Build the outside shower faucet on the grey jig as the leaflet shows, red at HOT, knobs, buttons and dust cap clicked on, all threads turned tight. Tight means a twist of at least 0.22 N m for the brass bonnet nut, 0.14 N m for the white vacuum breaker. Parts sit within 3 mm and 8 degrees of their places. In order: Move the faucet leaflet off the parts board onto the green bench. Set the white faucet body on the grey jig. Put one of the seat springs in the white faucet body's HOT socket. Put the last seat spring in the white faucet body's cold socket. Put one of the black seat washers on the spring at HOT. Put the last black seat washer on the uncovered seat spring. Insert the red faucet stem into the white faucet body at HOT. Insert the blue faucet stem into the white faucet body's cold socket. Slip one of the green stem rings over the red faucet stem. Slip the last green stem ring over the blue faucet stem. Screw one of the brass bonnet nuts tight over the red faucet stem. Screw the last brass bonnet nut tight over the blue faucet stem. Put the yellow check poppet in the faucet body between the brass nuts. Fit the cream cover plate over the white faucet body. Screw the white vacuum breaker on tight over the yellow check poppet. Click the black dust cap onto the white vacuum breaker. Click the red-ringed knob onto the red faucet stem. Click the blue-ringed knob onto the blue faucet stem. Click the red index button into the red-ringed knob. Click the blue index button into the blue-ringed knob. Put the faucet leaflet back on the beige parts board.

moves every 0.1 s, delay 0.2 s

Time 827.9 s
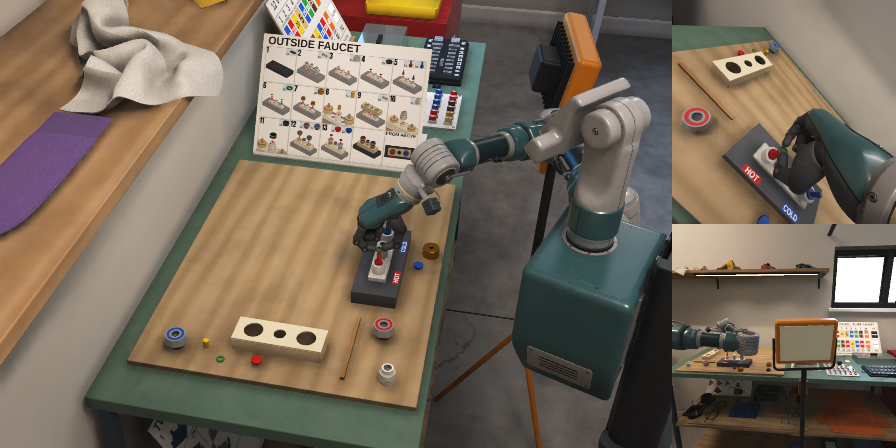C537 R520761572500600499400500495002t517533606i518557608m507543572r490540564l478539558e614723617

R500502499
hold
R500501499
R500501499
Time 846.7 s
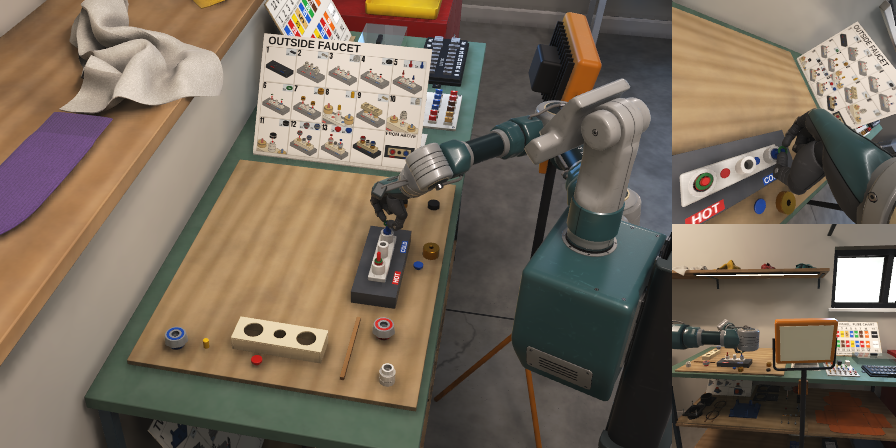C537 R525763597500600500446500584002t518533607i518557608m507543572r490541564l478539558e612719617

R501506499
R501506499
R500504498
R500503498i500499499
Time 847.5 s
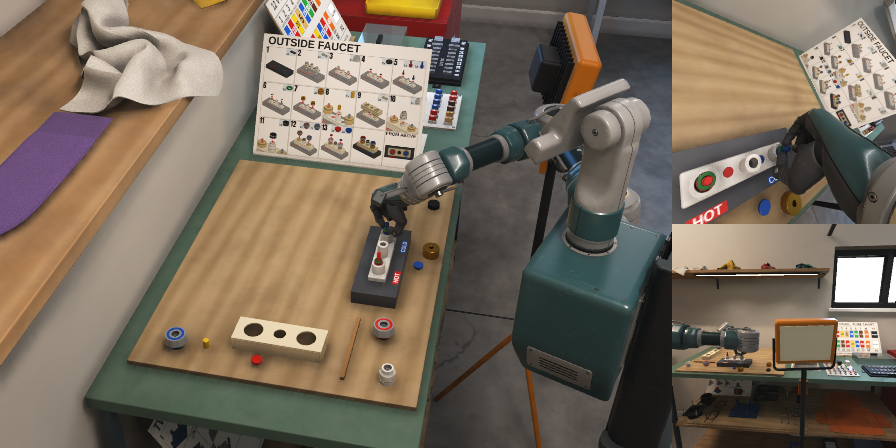C537 R525767597500600500446500584003t518533607i518558608m507543572r490541564l478539558e612721617

Rt500497500i499505500m500500501r500500501l500500501
Rt500499500
Rt500500499m500500502
R500498499r500500501
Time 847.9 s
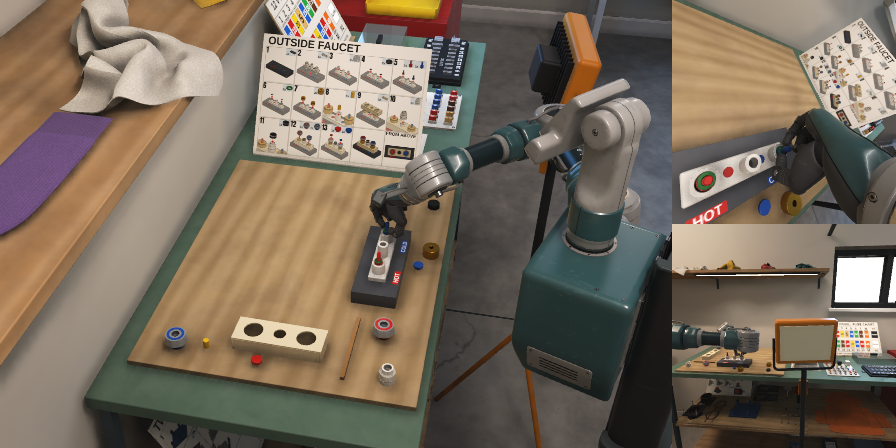C537 R525767597500600500446500584008t518530607i518562608m507543573r490541565l478539558e612721617

R500492499l501500501
R500485499
R500478499
R500475498
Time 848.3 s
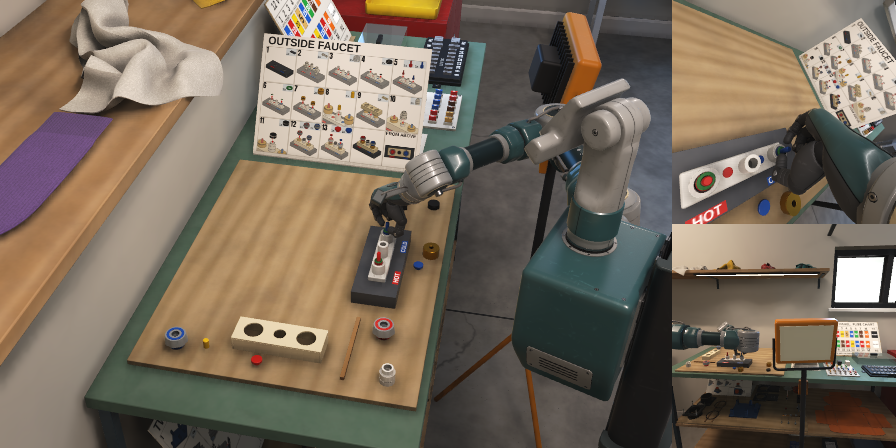C537 R525765597500600500446500584008t518530606i518564608m507543574r490541566l479539559e612720617

R500476498
R500481498
R500488499
hold
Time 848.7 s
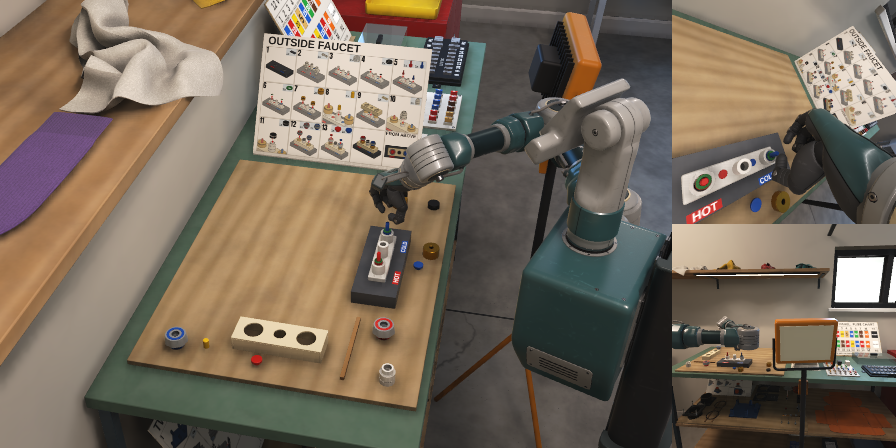C537 R525756597500600500446500584008t518530606i518564608m507543574r490541566l479539560e611716618

hold
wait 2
Rt500500502i500501502m499500501
Rt500494508i499509510m499501511
Rt501481517i501524517m498515535
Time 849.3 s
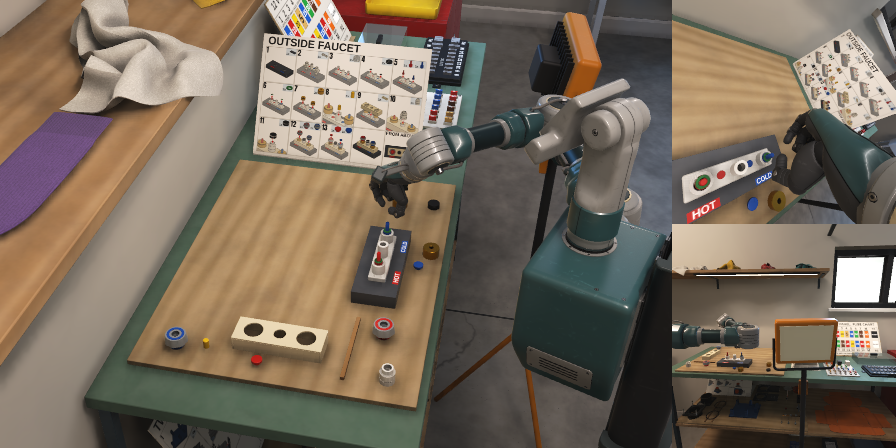C537 R525754597500600500446500584008t518530607i517564609m507543574r490541566l479539560e611716618

Rt500468516i504535513m498537546
Rt498468508i505530504m500558536
Rt498478500i506516499m502546516
Rt498488498i503506499m502527502
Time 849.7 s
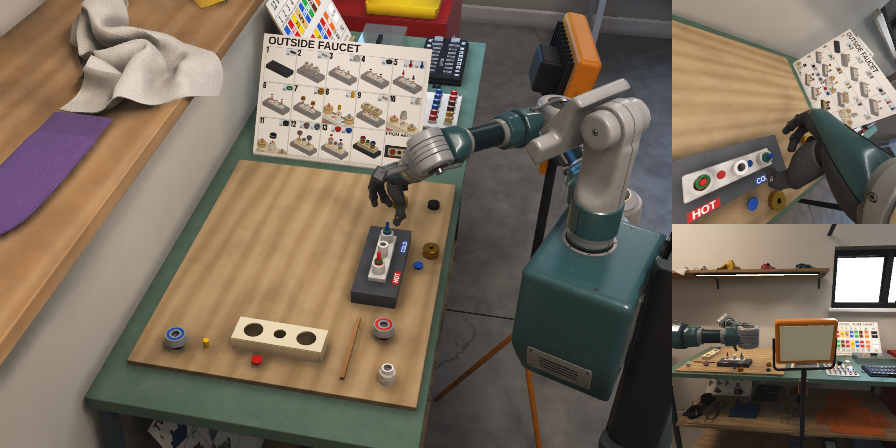C537 R525754597500600500446500584074t517499625i520600626m504578623r490541566l479539560e611716618

Rm501510500
Rm500505500
Rm500502500
B499504500
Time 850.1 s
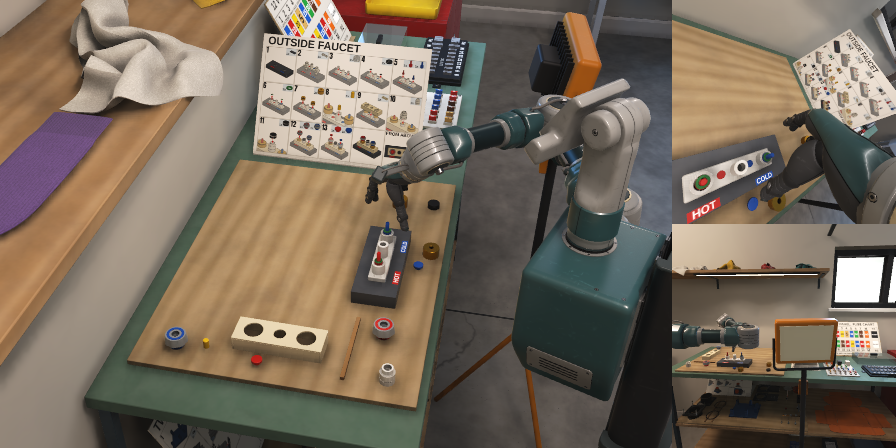C537 R525754597500600500446500584096t516488623i523604625m506606626r490541566l479539560e611716618

B495516500
B489532500
B484545501
B483550501
B485545501
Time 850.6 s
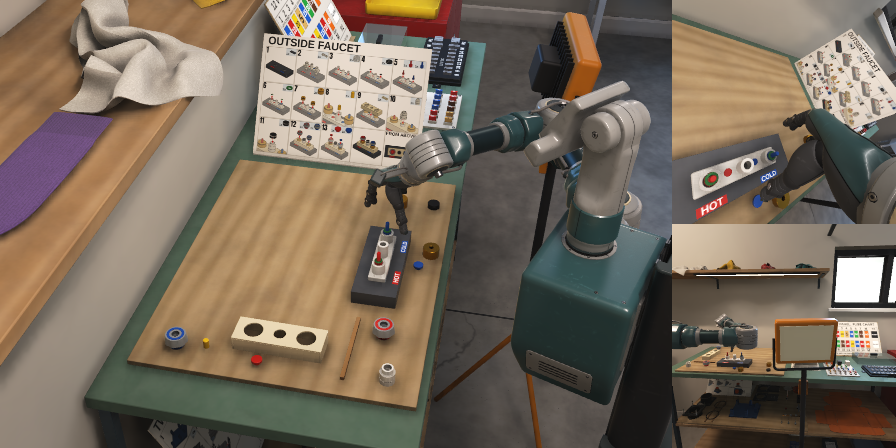C537 R524755590500600499446501584096t516488623i523604625m506606625r490541566l479539560e608716607

B489532500
B495515500
hold
R502501502
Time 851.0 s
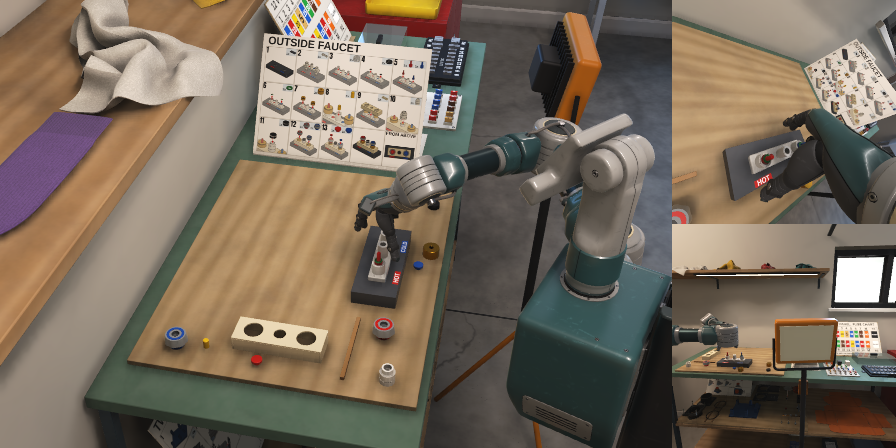C537 R519754570500600500445500584096t516488623i523604625m506606625r490541566l479539560e605716592

hold
hold
hold
hold
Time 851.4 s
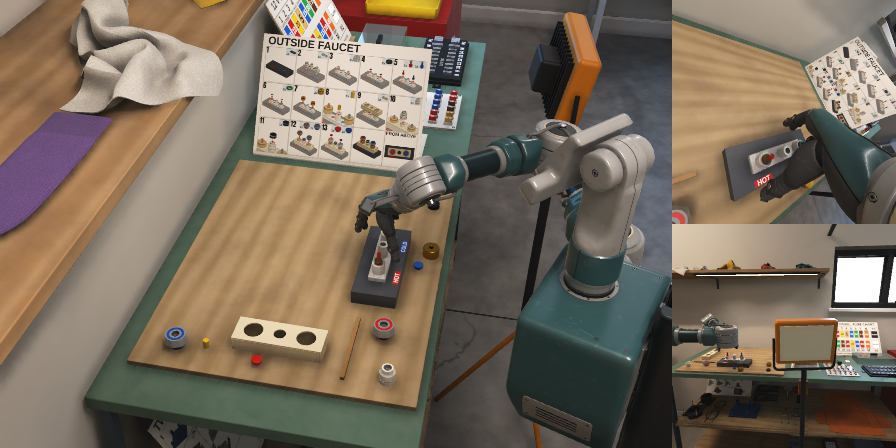C537 R520755573500600499446500584096t516488623i523604625m506606625r490541566l479539560e605716593

hold
hold
R508501504t499507502i500497501m500497500
R517503509t499513502i500492501m500492500
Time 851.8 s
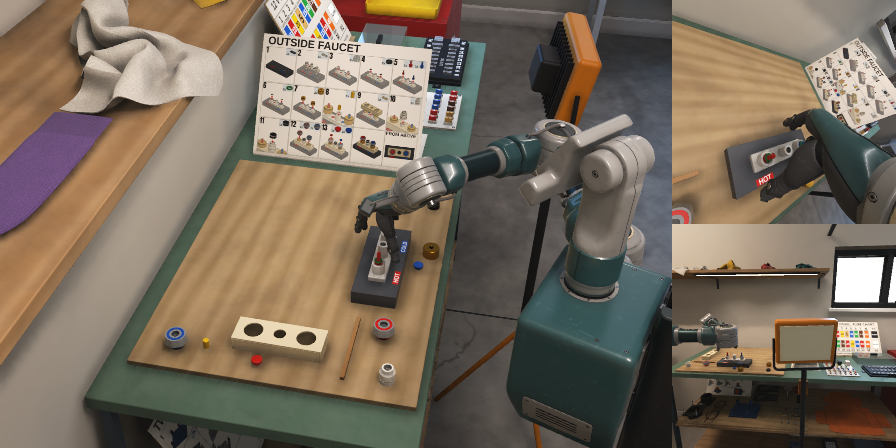C537 R519754572500600500446500584096t516488623i523604625m506606625r490541566l479539560e605716593

R527504515500504500500t500515501i501489500m500488500
R532505519500509500500t500511500m500488500
R534506521500514500500t500508499i500496498m500488500
R534507522501517500500t500510500i500494499m500488500
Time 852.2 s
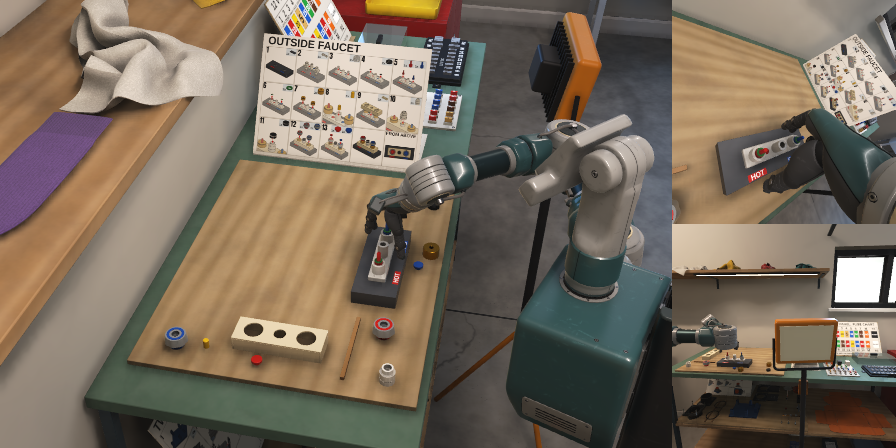C537 R527756577500600500449500586078t515502625i524593627m506596625r490541566l479539560e616716593

R533508521501519500500t500511500i500489500m500488500
R531509520501519500500t500505500i500488500m500495500
R528512519500518500500t500503500i500495500m500495500
R526515518500517499500t500502500i500496500
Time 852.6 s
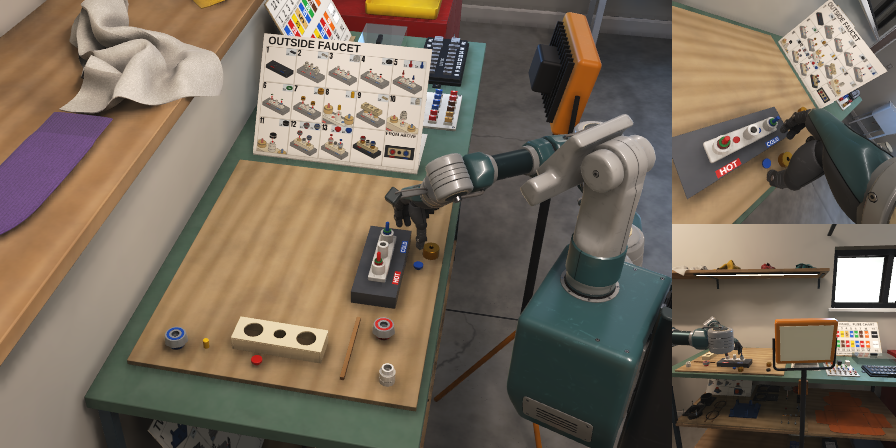C537 R540759586499600500470500595054t515513625i524584625m506581625r490541566l479539560e627716591

R519517515500514499500t500500499i500500499m500498500r500500499l500500499
R512519511501510499500t500501500i500498500m500498500r500499500l500499500
R506518507501505500500t500501500l500499500
R503515503500502500500r500500499l500500499
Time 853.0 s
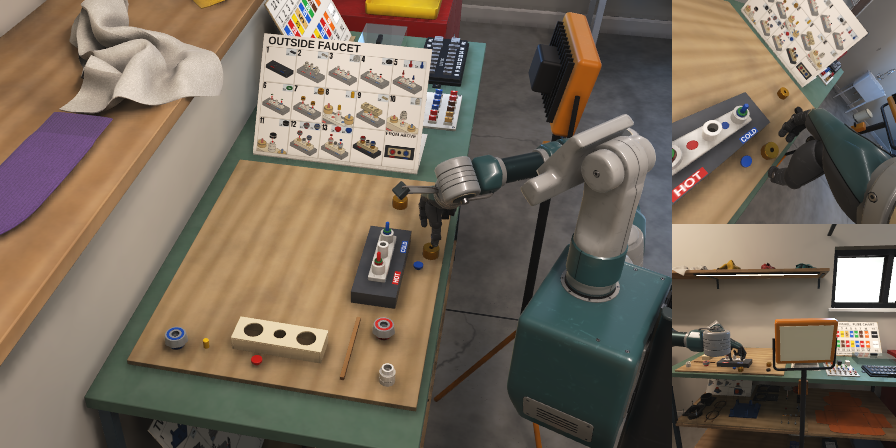C537 R549766594500600500491500600049t515515624i524579625m506578626r490541566l479539559e632717590

R501508500500501500500t500502500r500501500l500501500
R500503499t500501500
Rr500500501l500500501
hold
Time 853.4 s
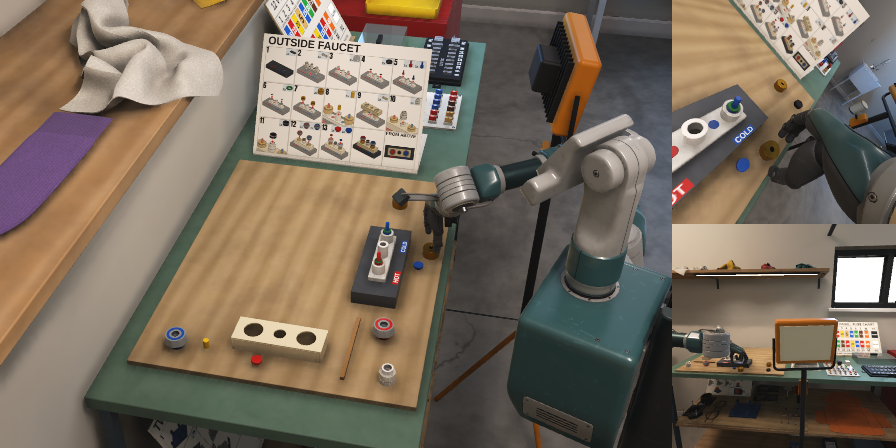C537 R550771595500600500495500600046t515516624i524578625m506577625r490541565l479539559e633718590

hold
R499505502
R498511505
R498515505
R498514503t500503500i500497500m500497500
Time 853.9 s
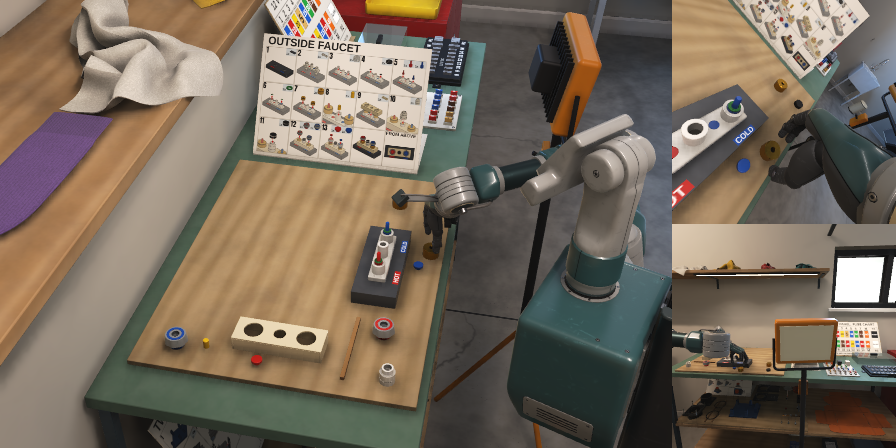C537 R550772596500600500495500600046t515516624i524578625m506577625r490540566l478539560e632719590

R499512501t500505500i500495500m500495500
R500509500i500495500m500495500
R501505499t500504500i500495500m500495500
Rt500504500i500495500m500495500
